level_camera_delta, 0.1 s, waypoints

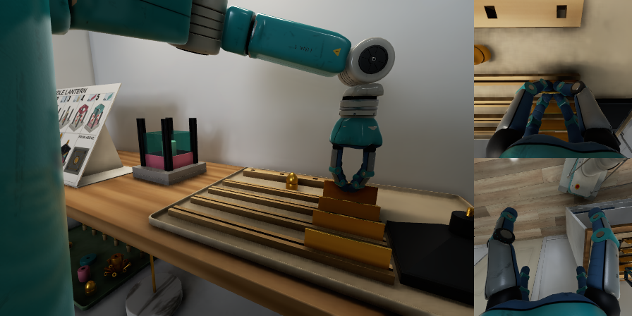R 369 -65 -113, 0 100 0, -15 0 99, 126, tips 0 -73 123, 72 0 123, 0 72 123, -72 0 123. L 213 135 383, 0 100 0, 96 0 28, 4, tips 0 9 123, 9 0 123, 0 -8 123, -8 0 123. Base. Head 51 12. Camera 985, 0 21 98, 100 0 0

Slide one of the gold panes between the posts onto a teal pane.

R499500499500499500500 L496484502500500500496t500489494i486500491m500516491r516500491 B500500500 E499500
